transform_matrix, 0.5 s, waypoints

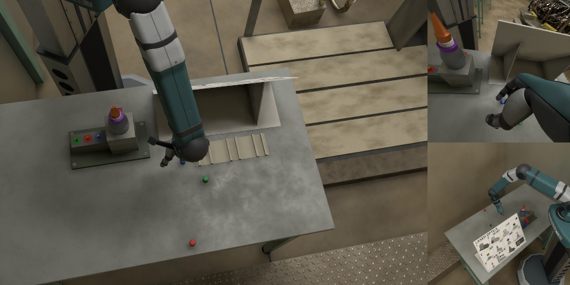R 416 -335 164, -29 -41 -87, -7 91 -41, 23, tips 15 21 124, 15 73 125, 6 44 74. Base. Camera 605 -679 1296, -7 36 -93, 93 37 8
matrix: -0.955 -0.073 -0.287 0.416 0.053 0.911 -0.409 -0.335 0.292 -0.406 -0.866 0.164; gripper: 0.023; thumb: 0.015 0.021 0.124; index: 0.015 0.073 0.125; middle: 0.006 0.044 0.074
base: 0.000 0.000 0.000

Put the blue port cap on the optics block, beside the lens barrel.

matrix: -0.775 -0.621 -0.117 0.448 -0.595 0.779 -0.197 -0.293 0.214 -0.083 -0.973 0.118; gripper: 0.024; thumb: 0.015 0.020 0.124; index: 0.015 0.074 0.125
